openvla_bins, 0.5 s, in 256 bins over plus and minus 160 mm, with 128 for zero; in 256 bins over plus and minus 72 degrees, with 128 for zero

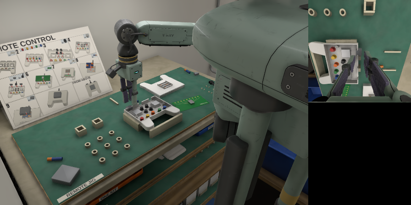R -84 -14 904, 2 85 53, -66 -39 64, 24. Base. Camera 551, -1 -85 -53

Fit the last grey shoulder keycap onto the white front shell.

187 89 184 128 130 130 51 128 128 128
